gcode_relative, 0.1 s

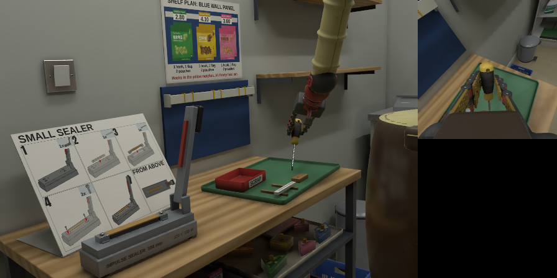R 813 -232 162, 74 -22 -63, -47 -84 -26, 33. Camera -318 636 380, 90 -41 -17, -42 -90 -5

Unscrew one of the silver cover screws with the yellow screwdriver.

G91 G1 X-0.4 Y2.0 Z3.0 A-2.5 B-2.7 C1.3 S29.3
